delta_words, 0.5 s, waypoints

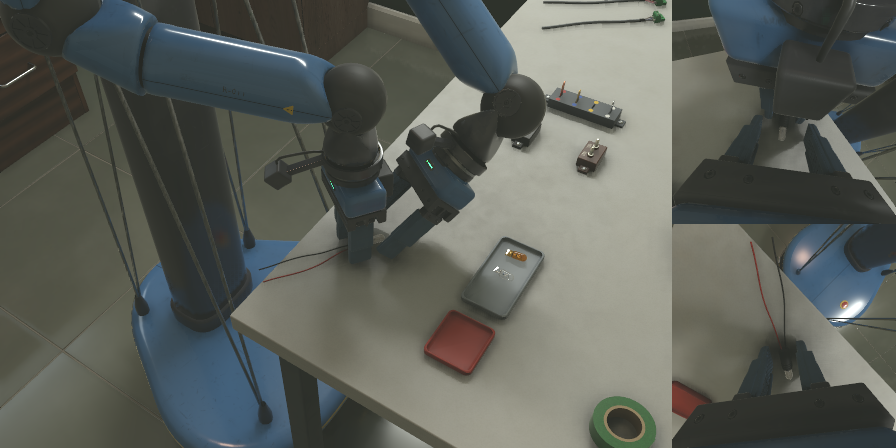R 0 690 613, 0 100 0, -34 0 94, 34. L 35 683 626, -70 67 -25, -33 0 94, 58. Camera 708, -2 73 68, 100 3 0

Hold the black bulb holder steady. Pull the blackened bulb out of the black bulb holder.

R left 1 down 4 away 1 tipaway 0 close 34 L down 5 near 1 tipaway 0 close 40
